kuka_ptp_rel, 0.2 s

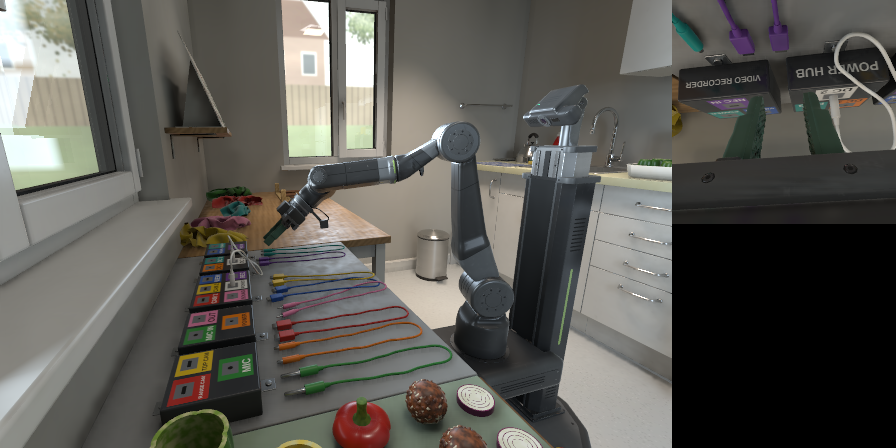R joints 19 22 75 20 38 153, 646 -215 829, 74 -3 -67, 4 100 1, 31. Torso joints 96. Base. Camera 712 714 1103, -27 -93 -25, -96 28 -2

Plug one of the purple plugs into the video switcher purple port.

PTP_REL {A1 -0.03, A2 0.68, A3 0.40, A4 0.43, A5 -0.96, A6 -0.50}
GRIP(27.7)
